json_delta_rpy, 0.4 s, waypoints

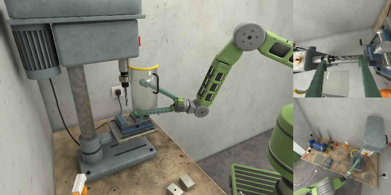R 185 -815 328, 39 -89 24, 10 -22 -97, 140. Camera 919 -515 712, -85 -30 -44, -32 95 -2

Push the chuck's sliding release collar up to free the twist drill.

{"arm": {"position": {"x": 3.6, "y": -8.0, "z": 0.3}, "rotation": {"roll": 0.5, "pitch": 0.3, "yaw": -0.6}}}
